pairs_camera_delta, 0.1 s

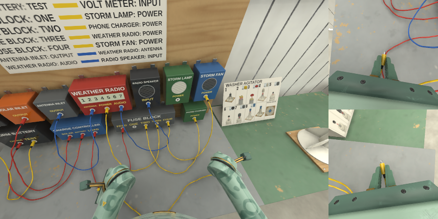R 291 256 591, 50 32 81, 52 63 -57, 11. L -255 327 531, -58 52 63, 8 -73 68, 11. Base. Head 0 47. Camera 1477, 0 -68 -74

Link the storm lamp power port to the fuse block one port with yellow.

R: position x=-19 y=-13 z=-2 rotation rx=+0.0 ry=-6.1 rz=-6.6 grip=-11 | L: position x=+18 y=-18 z=+5 rotation rx=+0.0 ry=+5.1 rz=+5.5 grip=-11 | base forward=+0 left=+0 turn_left=+0.0
